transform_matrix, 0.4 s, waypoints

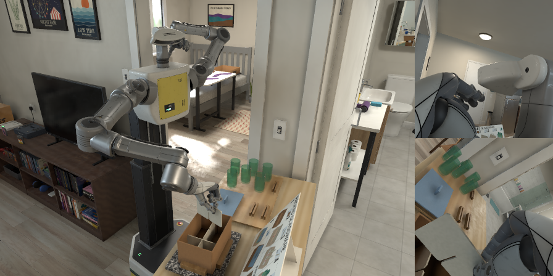R 661 -350 206, 40 13 -91, 2 99 14, 0, tips 18 46 134, 18 58 135, 7 49 68, -11 47 60. L 52 91 679, 36 -80 -48, -88 -11 -47, 104, tips 9 10 133, 25 -112 135, 6 -113 135, -11 -113 131. Camera 1196 -1059 904, -57 71 -41, 78 63 0
right matrix: -0.918 0.018 0.396 0.661 0.073 0.989 0.125 -0.350 -0.390 0.144 -0.910 0.206; gripper: 0.000; thumb: 0.018 0.046 0.134; index: 0.018 0.058 0.135; middle: 0.007 0.049 0.068; ring: -0.011 0.047 0.060
left matrix: -0.320 -0.876 0.362 0.052 -0.594 -0.112 -0.797 0.091 0.739 -0.469 -0.484 0.679; gripper: 0.104; thumb: 0.009 0.010 0.133; index: 0.025 -0.112 0.135; middle: 0.006 -0.113 0.135; ring: -0.011 -0.113 0.131

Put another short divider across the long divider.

right matrix: -0.926 -0.030 0.377 0.665 0.017 0.993 0.119 -0.348 -0.377 0.117 -0.919 0.180; thumb: 0.020 0.075 0.119; index: 0.024 0.030 0.120
left matrix: -0.319 -0.876 0.361 0.053 -0.594 -0.112 -0.797 0.091 0.739 -0.469 -0.484 0.679
